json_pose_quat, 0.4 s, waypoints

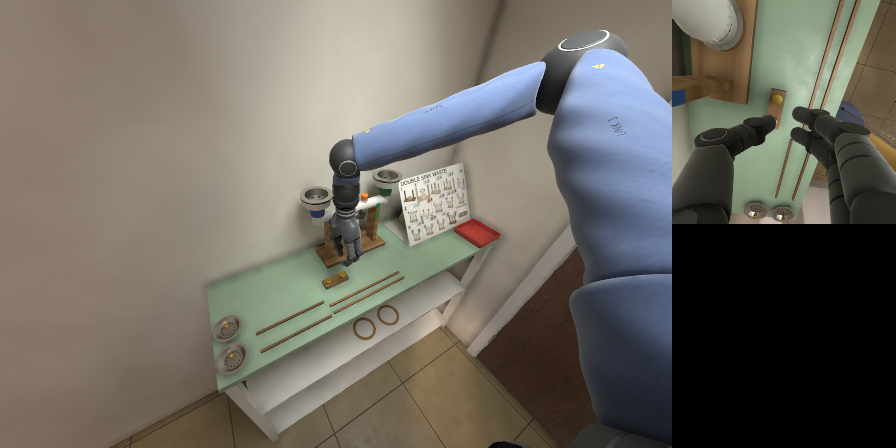R 680 -116 147, 0 0 -100, -87 -49 0, 19, tips 0 -22 176, 15 20 178, -15 20 178. Base. Head -8 38. Camera 143 -16 717, 78 -10 -62, -13 -99 0
{"arm": {"position": [0.680, -0.116, 0.147], "rotation": [0.002, 0.862, -0.506, -0.002], "gripper": 0.019, "thumb": [0.000, -0.022, 0.176], "index": [0.015, 0.020, 0.178], "middle": [-0.015, 0.020, 0.178]}, "base": [0.000, 0.000, 0.000], "head": [-0.134, 0.663]}

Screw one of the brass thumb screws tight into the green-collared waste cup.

{"arm": {"position": [0.696, -0.113, 0.073], "rotation": [-0.001, 0.822, -0.569, -0.002], "gripper": 0.022, "thumb": [0.000, -0.023, 0.177], "index": [0.015, 0.022, 0.179], "middle": [-0.015, 0.022, 0.179]}, "head": [-0.132, 0.663]}
